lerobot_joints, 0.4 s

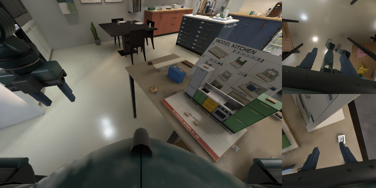R joints 109 87 -99 60 92 -94 -48, 365 -680 161, 13 6 -99, 36 -93 -1, 55. L joints 109 72 -83 132 111 -104 -102, 306 267 228, 1 0 -100, 25 -97 0, 62. Torso joints 449. Base. Head 0 47. Camera 109 0 466, 68 0 -73, 0 -100 0
{"right_j1.pos": 108.6, "right_j2.pos": 86.9, "right_j3.pos": -99.0, "right_j4.pos": 59.6, "right_j5.pos": 92.4, "right_j6.pos": -94.0, "right_j7.pos": -47.8, "right_grip.pos": 50, "left_j1.pos": 109.5, "left_j2.pos": 71.7, "left_j3.pos": -83.2, "left_j4.pos": 132.0, "left_j5.pos": 111.5, "left_j6.pos": -104.2, "left_j7.pos": -102.3, "left_grip.pos": 56, "t1.pos": 448.7, "forward.pos": 0.0, "left.pos": 0.0, "turn_left.pos": 0.0, "pan.pos": 0.0, "tilt.pos": 46.9}

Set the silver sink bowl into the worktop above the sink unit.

{"right_j1.pos": 91.5, "right_j2.pos": 79.1, "right_j3.pos": -103.9, "right_j4.pos": 36.2, "right_j5.pos": 107.9, "right_j6.pos": -78.8, "right_j7.pos": -63.1, "right_grip.pos": 50, "left_j1.pos": 109.5, "left_j2.pos": 71.7, "left_j3.pos": -83.2, "left_j4.pos": 131.9, "left_j5.pos": 111.5, "left_j6.pos": -104.2, "left_j7.pos": -102.3, "left_grip.pos": 56, "t1.pos": 448.8, "forward.pos": 0.1, "left.pos": 0.1, "turn_left.pos": 0.0, "pan.pos": 0.0, "tilt.pos": 46.9}
